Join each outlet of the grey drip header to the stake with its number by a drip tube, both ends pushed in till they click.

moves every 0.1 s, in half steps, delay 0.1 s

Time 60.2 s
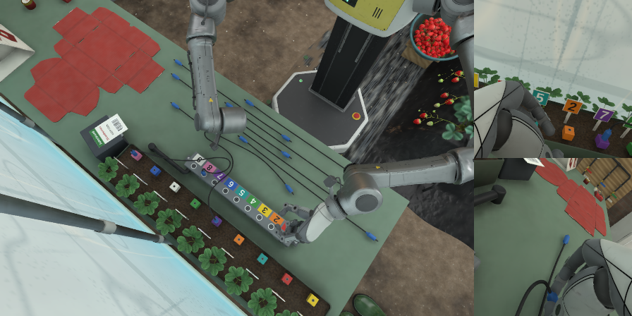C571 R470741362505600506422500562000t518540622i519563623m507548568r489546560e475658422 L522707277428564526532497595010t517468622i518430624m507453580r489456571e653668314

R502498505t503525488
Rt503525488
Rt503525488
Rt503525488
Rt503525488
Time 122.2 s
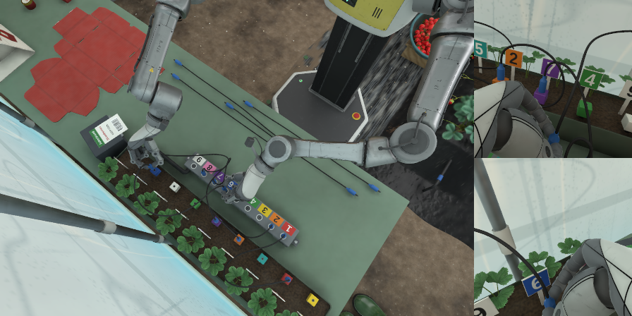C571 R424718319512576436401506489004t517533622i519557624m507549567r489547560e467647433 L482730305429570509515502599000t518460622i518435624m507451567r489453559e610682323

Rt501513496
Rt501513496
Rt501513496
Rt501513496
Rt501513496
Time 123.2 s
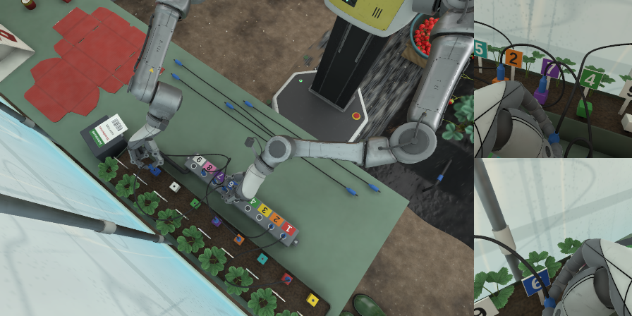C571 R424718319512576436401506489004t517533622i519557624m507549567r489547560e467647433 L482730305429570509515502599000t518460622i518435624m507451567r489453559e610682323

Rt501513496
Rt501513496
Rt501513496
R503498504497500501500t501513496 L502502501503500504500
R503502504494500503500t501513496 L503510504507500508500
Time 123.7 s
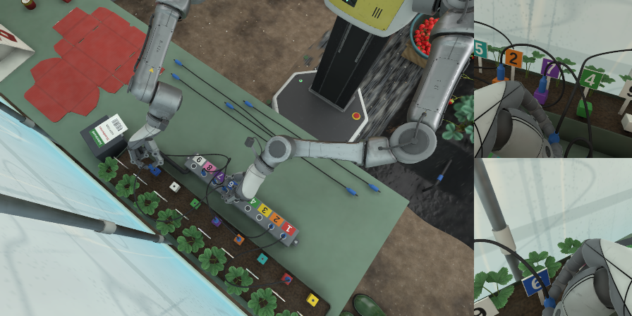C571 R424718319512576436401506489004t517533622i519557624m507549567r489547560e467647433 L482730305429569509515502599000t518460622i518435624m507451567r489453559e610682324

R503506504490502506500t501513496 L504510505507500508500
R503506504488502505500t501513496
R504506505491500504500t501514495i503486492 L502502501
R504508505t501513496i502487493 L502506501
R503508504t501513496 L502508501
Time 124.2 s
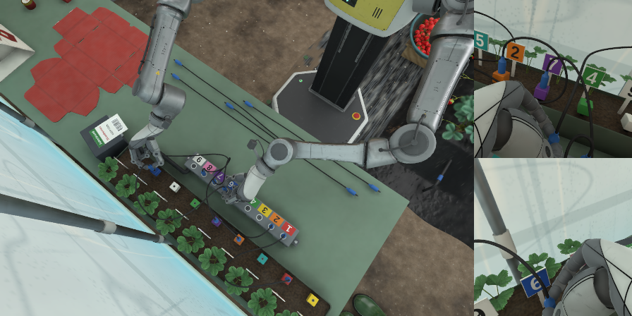C571 R424720319508571430401501489004t517533622i520557624m507549567r489547560e467648433 L482732305426566512515499599000t518460622i518435624m507451567r489453559e611686325

R504508502t501513496 L502508501
R505510503t501513496i495490493 L502510501
R505514503t501513496i493490494 L502512501t503486495i503513493r500501501
R504512502t501513496 L502512501t503484494i503516492
Rt501514495i497487492 Lt504481492i504518490
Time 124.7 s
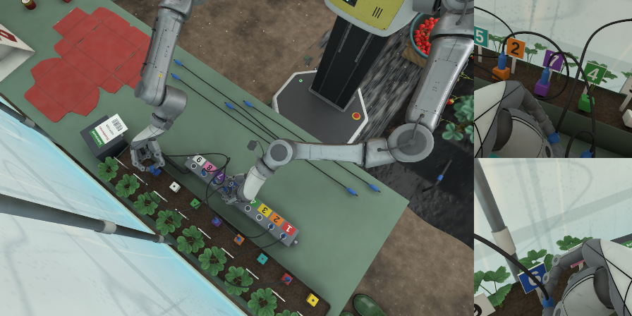C571 R424722319508571430401501489003t517533622i522557624m507549567r489547560e468650433 L482734305426566512515499599000t518460622i519436624m507451567r489453560e611687325

Rt502517494i504483489 L501510498t504479491i504520489
Rt502519494i504481488 Lt504476489i504522487
Rt502522492i504479486 Lt505474488i504524486
Rt502525491i505477484 Lt505474487
Rt503527489i506475482 Lt505474487
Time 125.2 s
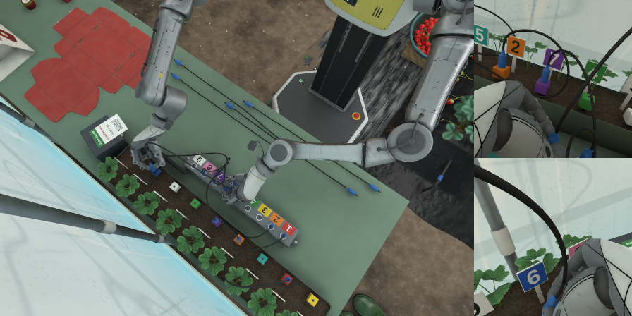C571 R424722320508571430401501489003t517533622i520557624m507549567r489547560e468650432 L482735305426566512515499599000t518460622i519436623m507451567r489454560e611688326

Rt503527489 Lt505474487
Rt503527489
Rt503527489
Rt503527489
Rt503527489
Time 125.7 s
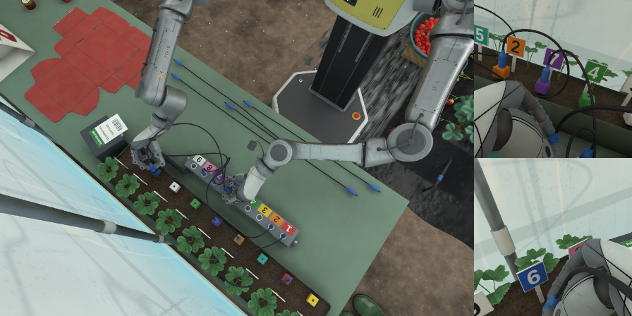C571 R424722320508571430401501489003t517533622i520557624m507549567r489547560e468650432 L482735305426566512515499599000t518460622i519436623m507451567r489454560e611688326

Rt503527489
Rt503527489
Rt503527489
Rt503527489
Rt503527489
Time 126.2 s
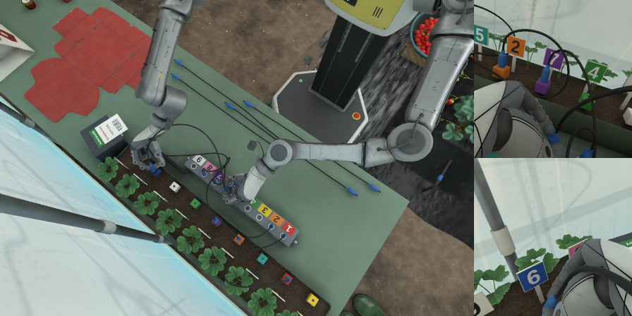C571 R424722320508571430401501489003t517533622i520557624m507549567r489547560e468650432 L482735305426566512515499599000t518460622i519436623m507451567r489454560e611688326

Rt503527489
Rt503527489
Rt503527489
Rt503527489
R504502500t503527489
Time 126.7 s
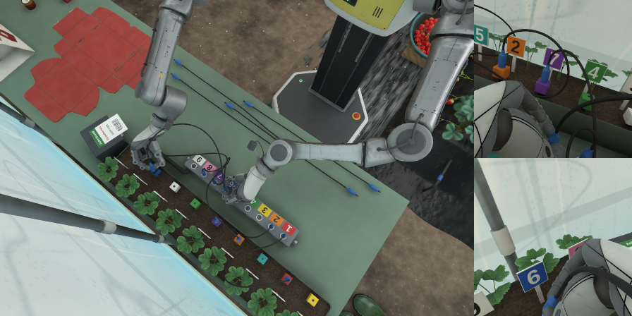C571 R424722320508571430401501489003t517533622i520557624m507549567r489547560e468650432 L482735305426566512515499599000t518460622i519436623m507451567r489454560e611688326

R504498502t503527489
R503492504t503527489i506475482
R504488502t503527489
R504484502506500501500t502523492i505478486r500500499
R504486500519500503500t502517494i504483490m500500499
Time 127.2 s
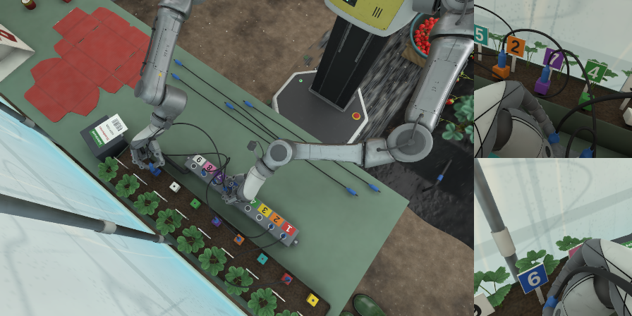C571 R424721320508572431401501489003t517533622i519557624m507549567r489547560e467648433 L482735305426566512515499599000t518460622i519436623m507451567r489454560e611688326

R504488497530500507500t501514496i503486492
R507490495535500507500t501513496i503487493
R506490497535500507500t501513496
R505492496535500507500t501513496m500500501
R505490496535500507500t501513496
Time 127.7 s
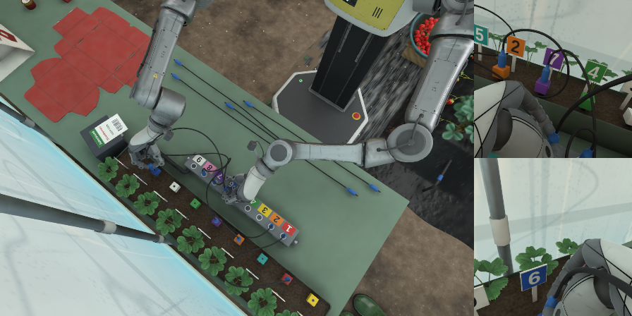C571 R424719320504590456401499489004t517533622i519557624m507549567r489547559e473646424 L482735305426566512515499599000t518460622i519436623m507451567r489454560e611688326

R505490496535500507500t501513496r500500501
R505494498529498506500t501513496
R504500500516500504500t501516495i503484491
R503502504t501513496i503487492
R503502504500500500500t501513496
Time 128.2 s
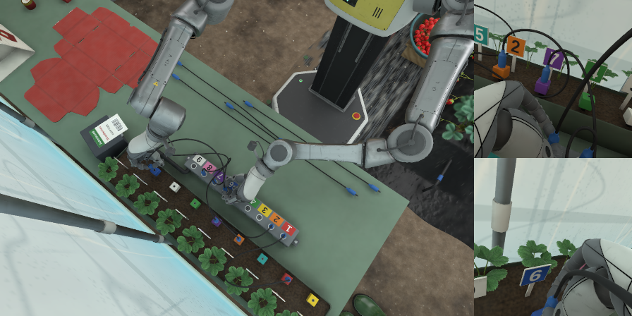C571 R424719320501597475401498489004t517533622i519557624m507549567r489547560e481649415 L482735305426566512515499599000t518460622i519436623m507451567r489454560e611688326

Rt501513496
Rt501513496
Rt501513496
Rt501513496
Rt501513496
R504500502497500501500t501513496
R503502504495500502500t501513496
R501504503491500500500t501513496
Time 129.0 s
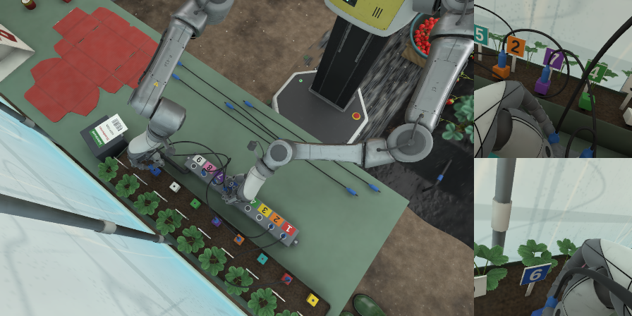C571 R424719319501596473401498488004t517533622i519557624m507549567r489547560e480648416 L482735305426566512515499599000t518460622i519436623m507451567r489454560e611688326

R501506503489500499500t501513496
R503506504491498500500t501513496
Rt501513496
Rt501513496
Rt501513496
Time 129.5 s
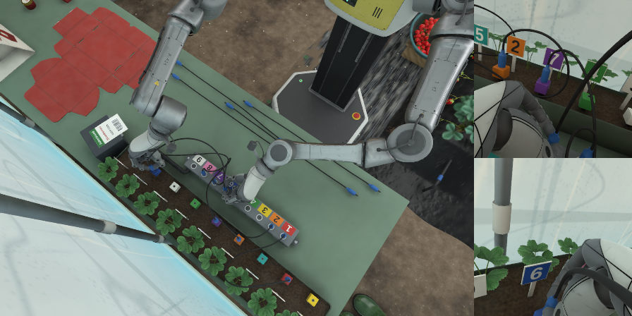C571 R424721319501594467401497488004t517533622i519557624m507549567r489547560e478648418 L482735305426566512515499599000t518460622i519436623m507451567r489454560e611688326

Rt501513496
Rt501513496
Rt501513496
R501498503
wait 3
R504498500
hold
R504500502
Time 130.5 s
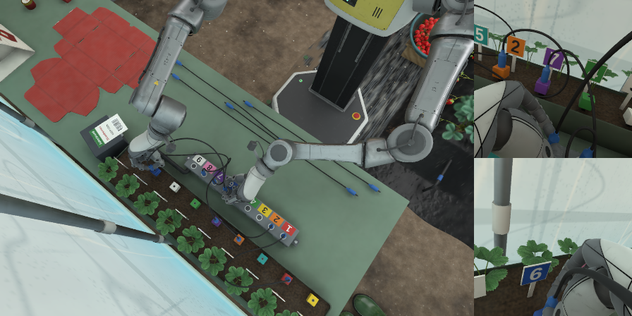C571 R424721319501595467401497488004t517533622i520557624m507549567r489547560e478649418 L482735305426566512515499599000t518460622i519436623m507451567r489454560e611688326

R504504502
R504506502
R504506502
R502506501
R502510501t502515496i503486492
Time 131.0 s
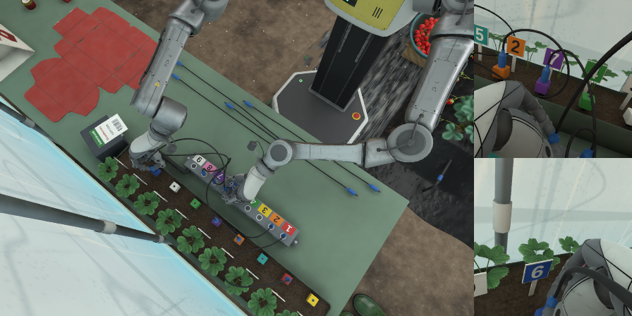C571 R424722319501594467401497488004t517533622i520557624m507549567r489547560e478650418 L482735305426566512515499599000t518460622i519436623m507451567r489454560e611688326

Rt502517494i504484490 Lt507473487i505523487
Rt502520493i504481488
Rt503523492i505479487
Rt503525491i505477485
Rt503528489i506475482
Rt503528489
Rt504532486i507472478 Lt507469483i506526483
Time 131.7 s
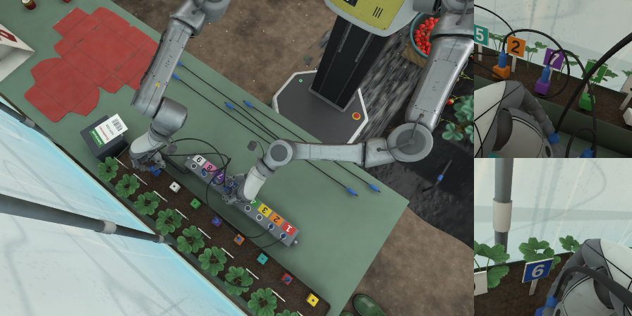C571 R424722319501594467401497488003t517533622i520556624m507549567r489547560e478650418 L482735305426566512515499599000t518460622i519436623m507451567r489454560e611688326

R503506504498500499500t505536483i508469474 L501504498503500499500t508465480i507530479
R500506504496500498500t505537482i508468473 L499506497504500497500t508464479i508531478
R500512504t505537482i508468472 L501510498
R501518503t505537482 L501514498e492502503
R501524503500500500500t505536482 L501520498e493506505
R501526503t505536482 L502526496e494512508
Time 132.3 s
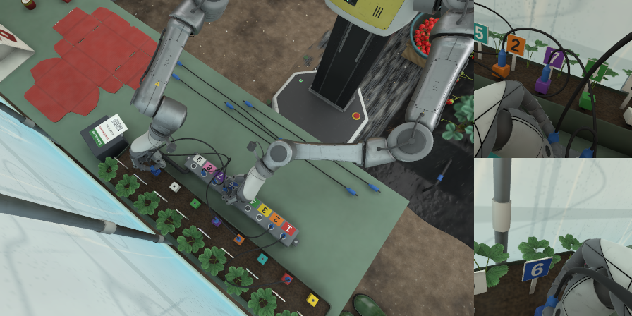C571 R424723319502594465401498488003t517534622i520557624m507549567r489547560e478651418 L482735305426566513515498599000t518459622i519436623m507451567r489454560e610687325

R499532502t505536482i508467472 L502532496e494516511
R500534500t505536482 L502534496t505465480i508532476
R500534500t504536483 L502532496t505466480
Rt504536482 Lt505466480i508533477
Rt504535483 Lt504466481
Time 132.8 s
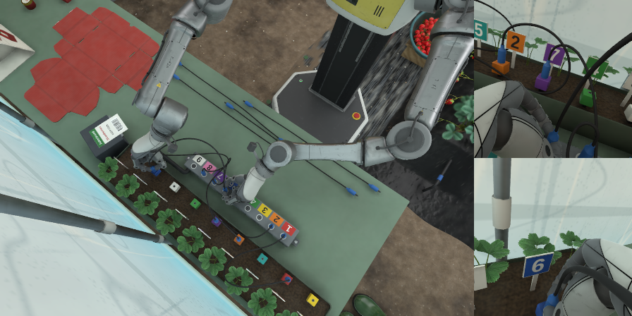C571 R425725320502594465401498488003t517534621i520558623m507549567r489547560e479653418 L482737306426566513515498599000t518459621i519435622m507451567r489454560e609688326

Rt504535483 Lt504466481
Rt504535483 Lt504466481
Rt504535483 Lt504466481
R499522502t503528488i506473481 L502522496t503474487i505526485
R501512503t501510497i502490495 L503512499t501491497i502510496
R502500505500500500500t500499500i500500501 L504502500500500500500t500501500i499500500
R502498505i500501500 L505498503i499499500
R502494510i499501500 L507498504i499498500
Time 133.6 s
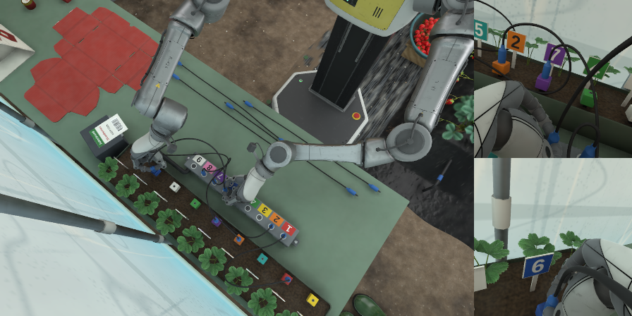C571 R424725319502594465401498488006t517532621i520559624m507549567r489547560e477651419 L482737305426566513515497599002t518461621i519434622m507451567r489454560e611688326

R503480524t500500499i500501499 L518486505t500500499i500499500
R507466544501498503500t500498500i500503500 L530474507t500502500i500497500
R516458574510492507500t499496500i499505500m500500501r500499501 L545460514496502491500e532460474
R524462598521486511500t499497501i498508500m500499506r500498505 L556452522492506480500t499505501m500501505r500502504e527432465
R525474603528482515500i499507500m500498508r500497507 L552448529486510466500t499505501i499500501m500501506r500503507
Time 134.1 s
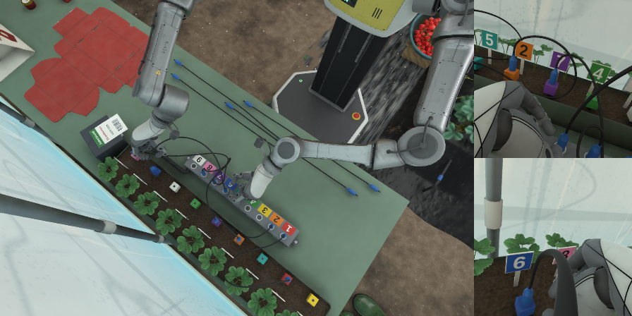C571 R426718334499596471402494483011t516529621i519565623m507549570r489546562e469636432 L491730308431571512517500599006t517464621i518431623m507451569r489454561e618680320

R525488601533480515500t500500501i499505500m499498508r500498507 L546450533482512457500m499500506r500502507
R519498598535480516500t500502500m499500506r500499505e491452536 L542454535478514451500i500500501m499500506r500501506
R516504596535480516500m500500504r500500503 L543460538479514449500t500501500m500501506r500500504
R513506597535478516500t500503500r500500502 L546468542479514449500e461406498
R510510598535478516500 L549478545480514447500t500501500m500500502e457422505
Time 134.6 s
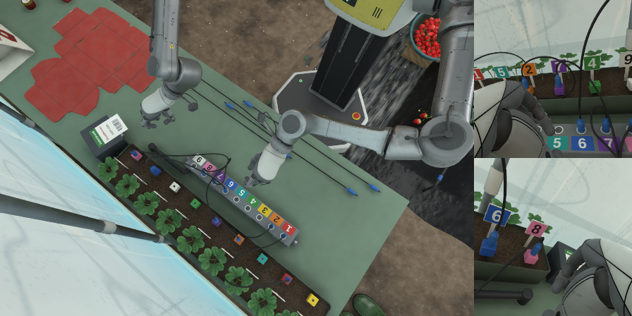C571 R431718361487599498408487462011t516531622i518570624m507547579r489544570e465622445 L505720316466594502529509595010t517468622i518430624m507453579r489457571e614656316

R506512598534480517500m500500501 L549488548478514446500m500500502e453438512
R504514597532480517500 L549498548479514449500e450448515
R504518597532480517500 L550510546479514449500
R504518597534480517500 L549518545477514448500
R503522594534480517500e493504523 L545524544477514448500
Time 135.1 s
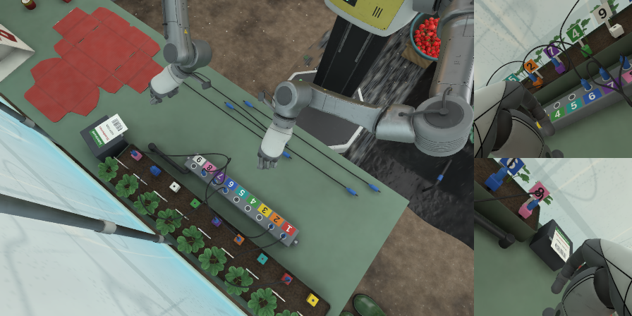C571 R431722387470593522419488442010t517532622i518570624m507547580r489544571e464615453 L520721327509598484546510588010t517468622i518430624m507453580r489457571e602644320

R504528592534480517500e486516531 L543530543479514449500
R505534590532480517500 L541538542479512449500r500500501
R506538589532480517500e487526516 L541544539479512449500e426512543
R506550589532482517500e485544512 L539554534480512451500e422514550
R507556582529482517500 L535556532482512457500e424510555
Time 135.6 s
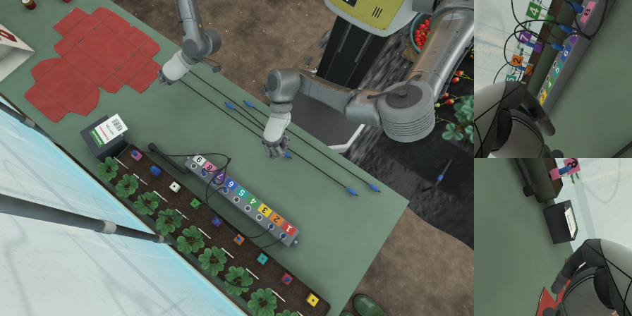C571 R431731412451578540433496426010t517532622i518570624m507547580r489544571e460621461 L532731336547580463559503581010t517468622i518430624m507453580r489457572e585645330

R506548562521488511500 L527544523488508471500e445510541
R506530537511494506500 L517528511495504488500e476514519
R506512514 L512514504499500497500e489510508
Le496506503
R502498501 L502498501
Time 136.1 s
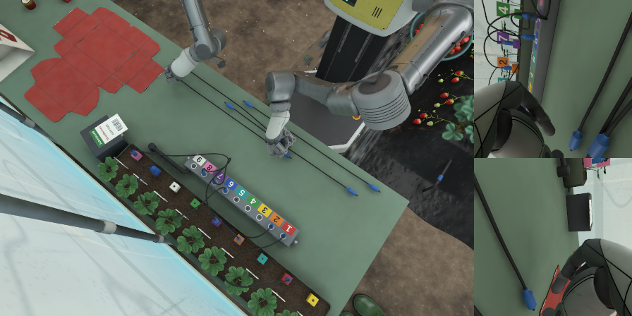C571 R432738421444571544438500421010t517532622i518570624m507547580r489544571e459626460 L536738339555571456562500578010t517468622i518430624m507453580r489457572e577646335

hold
hold
hold
R503496499
R504496497
hold
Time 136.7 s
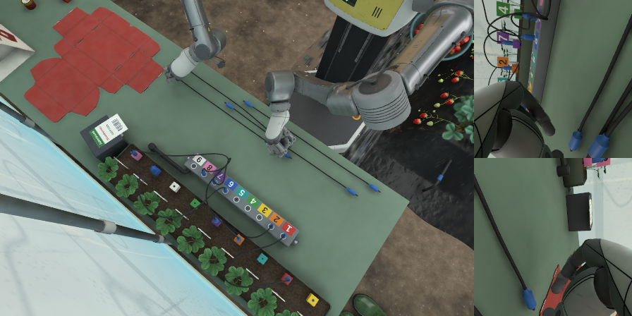C571 R431738421445571544438500422010t517532622i518570624m507547580r489544571e459626460 L536738339555571456562500578010t517468622i518430624m507453580r489457572e577646335

hold
R502498501
hold
R504504502 L504508500
R504518502500502500500 L506524497
R504520502 L506532497
L504530497
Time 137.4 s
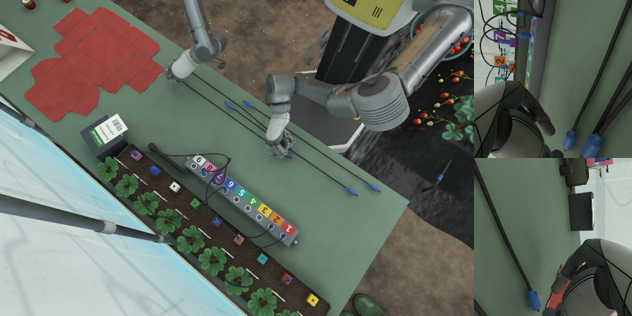C571 R432742422445571545437500422010t517532622i518570624m507547580r489544571e459628459 L537742339556571456562500579010t517468622i518430624m507453580r489457572e578650335

L503520499500500500500
L504508502
R504504500
R503514499 L505496503
R503518499 L505496503
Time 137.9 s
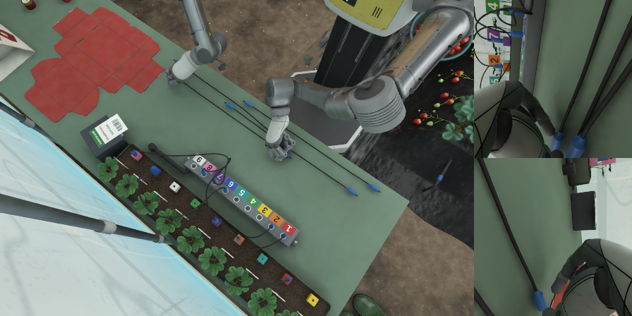C571 R432743422445571544437500422010t517532622i518570624m507547580r489544571e459630458 L537745339556571456562500579010t517468622i518430624m507453580r489457572e577652336

R502512501 L504498505
R502508501 L506498505
R502506501 L507500508
R504504502 L509502509
R504502502 L509504509
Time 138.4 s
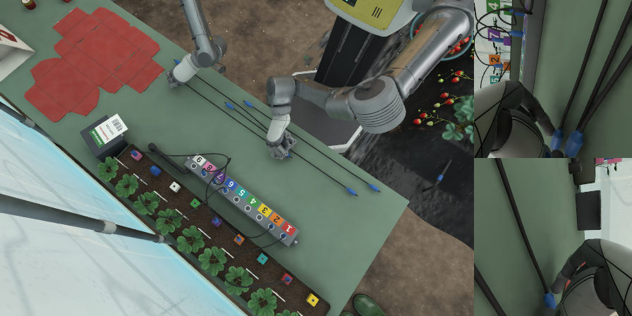C571 R432746422445571544437500422010t517532622i518570624m507547580r489544571e459632457 L538745341556571456562500579010t517468622i518430624m507453580r489457572e577652336

R503502499 L510506507
R503502499 L510508507
L506508505
R504502502
Ri500500501 L504504502
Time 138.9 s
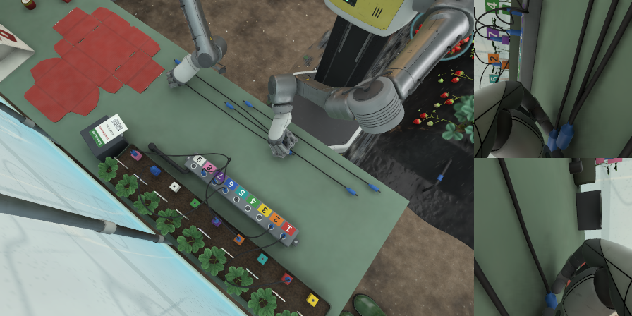C571 R432747422445571544437500422010t517532622i518570623m507547580r489544571e459633457 L539747342556571456562500579011t517468622i518430624m507453580r489457572e577654336

hold
hold
Rt500503500i500497500 L504502502t500497500i500504500
R502500501t501504500i501495500 Lt501496500i501505500
Rt501504500 Lt501496500i501506500
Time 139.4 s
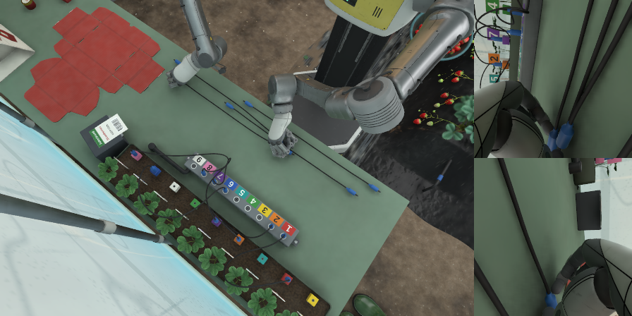C571 R431747421445571544437500422007t517534622i518569624m507547580r489544571e459633457 L539747342555571456562500579008t517466622i518430624m507453580r489457572e577654336

R504502502t501504500i501495500 L504502500t501496500i501506499
Rt501504500i501495500 Lt501496500i501506499
Rt501504500i501494500 Lt501496500i501506499
Rt501504500 Lt501496500i501505500
Rt500501499i501497498 Lt500499500i500502499
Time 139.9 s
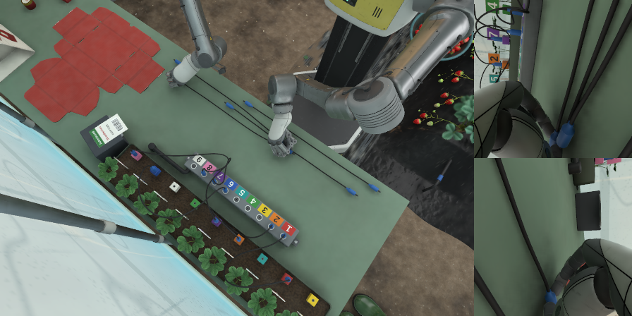C571 R431746421445571544437499422001t518539622i518566625m507547580r489544571e459633457 L539746342555571456562500579001t518461622i518434624m507453580r489457572e577654336

Rt500504499i501494497m500500498r500500499 L504504502t500495499i501506498m500500498r500500498
Rt500506498i501491496m500500496r500500497 L504502502t501492497i502509496m500500496r500500497
R505494503t500507497 L502494501t501491497i502510496r500500497
R506482501t500507498m500500497r500500497 L501482503t501492497m500500497r500500497
R505464498t500506498i501493497m500500497r500500497 L498466504t501493497i501507497m500500497r500500497e495470502
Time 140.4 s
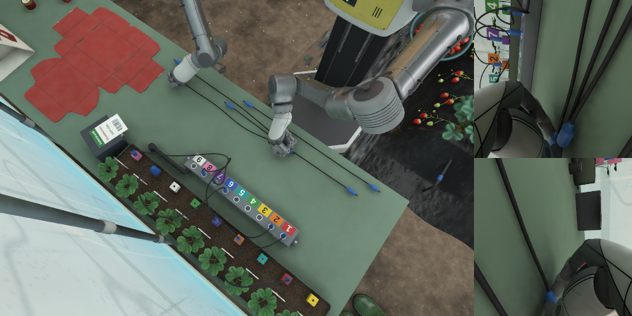C571 R432745421445571544437500422000t518540622i518565624m507547576r489544568e459632457 L539745342556571456562500579000t518461623i519436623m507453576r489457568e577653336

R508456497t500504499i501496498m500500497r500500497 L500458504t500495498i500504498m500500497r500500497e487456507
R507470499t500503499i501496499m500500497r500501497 L501470503t500496499i500504499m500500497r500499497e490470506
Rt500503499m500501498 Lm500500497e496490503
Rt500503499 Lr500499499
Rt500503499
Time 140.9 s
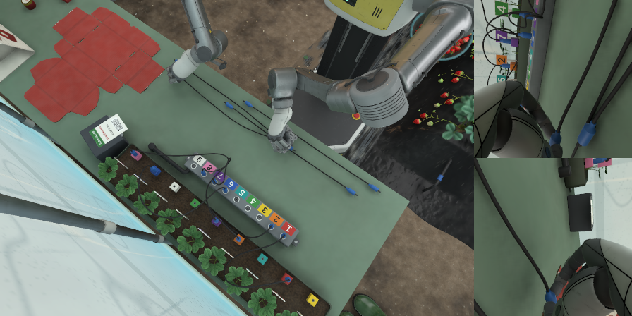C571 R432740421445571544437500422001t518539622i519565624m507548572r489545564e459627459 L539740343556571456562500579001t518461623i518435624m507453571r489455564e576646337

L502498501
R505494503 L505494503
R516482504497500501500 L514484503497500501500
R532468503496502503500 L529472501496498503500e499462502
R561456504493504505500 L555464502493498505500e502442501
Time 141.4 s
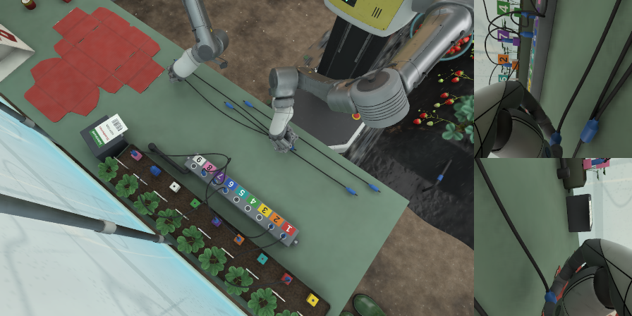C571 R435737421445571544437499422001t518539622i519565624m507548572r489545564e459625460 L541737343555570456562501579001t518461623i518436624m507453571r489455564e576643336

R587454507489506508500t500504499 L579460505488496510500m500500501e504438502
R603468510487506511500t500505499i500495498 L593470503487496511500e506452501
R607484510487508511500t501506498i501494497m500500499r500501499 L597484503486496509500t501495498i501505498e499466506
R608506509487508511500m500500498r500501498 L597506503486494509500t501494497i501506497m500499498r500499499e490490511
R605524509488506510500t501507497i502493496m500501497r500501498 L595520504486494509500t500493497i501507497r500499498e495524502
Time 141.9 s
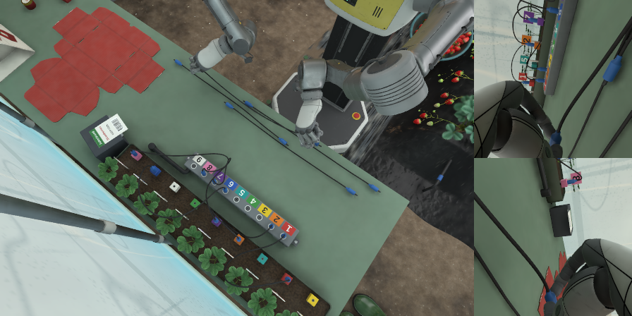C571 R460730423441571538433484427000t518540622i519565624m507548571r489546563e462629449 L564731343550570449558516580001t518461622i519436624m507452572r489455564e577631337

R598546510489506508500t501508497i501492496r500501498e537588393 L588542505489496508500t501492497m500499497r500499497e498554495
R586560508492506507500t501508498i501492497e559584377 L577556504490496506500t501491497i502508497e501574489
R559552503t501507498m500500499e558560401 L551548502t501493497i501507497m500500498e502564492
R531536500499500502500e540532440 L529534501t501495498i501504498m500500499e499540497
R512526502e522518471 L509522500t500496499i500503499m500500501r500500501
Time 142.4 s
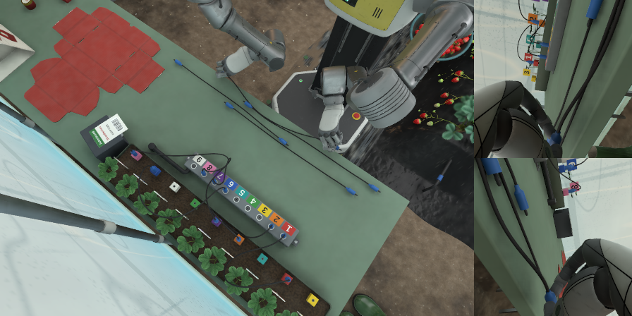C571 R478742424438570535432476430001t518540622i519564624m507549568r489547561e473646425 L580743343547569446556524580001t518461622i519436624m507452568r489454561e577646336

R502522501t501505498i501495498 L500518500m500501503r500501502
R498518499t500503499i500497499m500500501r500499501 L496516498
R499514497m500499502r500499502 L499516497m500500502r500501502
R501510498m500499503r500499502 L499512497
R501510498r500499502 L500510500
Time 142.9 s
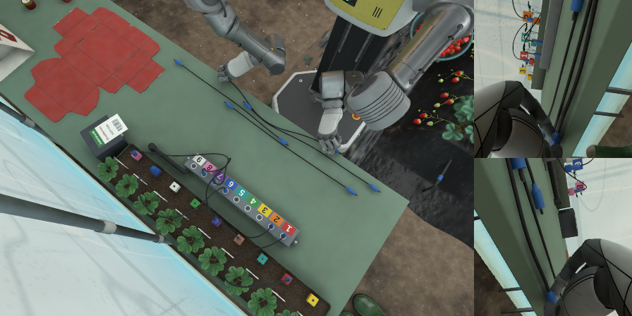C571 R478747423438570536432476430001t518539622i518565624m507548570r489546562e474650423 L579747342548569446555524580001t518461622i518435624m507452571r489455564e576649336

Rt501504499i501495498 Lt501495498i501505498
Rt501505498i501494497r500501500 Li501506497r500499499
Ri501493497m500501499r500501498 Lt500494498i501507497m500500498r500499498
Rt501506498m500501498 Li501508497r500499498
R501502498t501509497i502489496 L500502500t501490497i502511496
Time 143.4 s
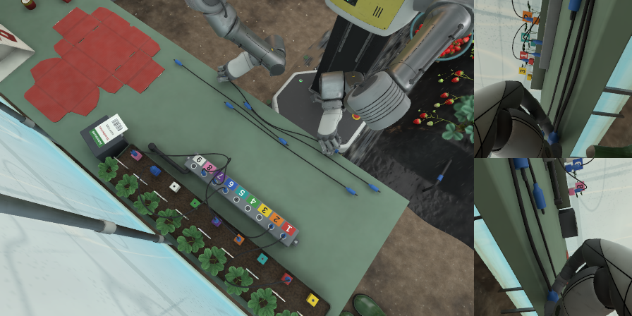C571 R478747423438570535432476430001t518540621i518566624m507548570r489546562e474650423 L579747342548569446555525580001t518460622i518435623m507452570r489454562e576650336

R501490494499500497500t502517493i504481491m500499500 L497492496502500501500t502482493i504519491
R501470485496500495500t503525488i505474485 L495474488502500505500t503474488i506525485
R500432466489500490500t503525488m500500499 L490442472504498513500t503476489i504523486m500500499r500500499
R498400447484498483500t503522490i500478487r500501499 L484414456510498521500t502480491i502519489m500499498r500499499e558392462
R497390436481498479500t502518493i501483491m500501498r500501498 L483406446514498525500t502485494i503514493m500499498r500499498e578376462
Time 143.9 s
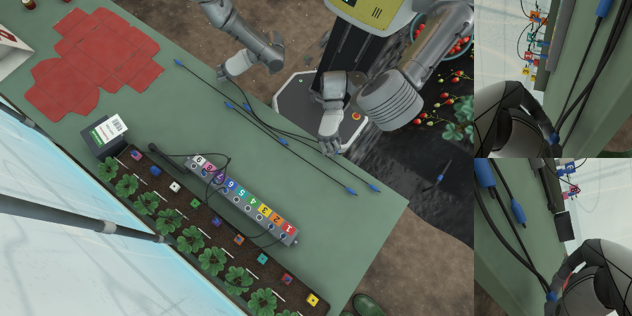C571 R477735416444577530431476432000t518540622i519564623m507548569r489546561e472634427 L576737336542575449552526581000t518460622i519437623m507452568r489454561e583636331

R496392428481498476500t502513496i502488495m500501498 L480408442515498528500t501487495i502511495e599384461
R497398419479498476500t502512495i502489495 L476412438514498530500t501487495e631420451
R498406413478498477500t502515494i501486493 L474418433514498530500t502487495e660460443
R499416405478498477500t502517492i502483491 L475424426514496530500t502485494i503514493r500500501e672492447
R500422401479498476500t503520491i504481490m500500501 L474428419514496530500t502482492i503517491e662506462
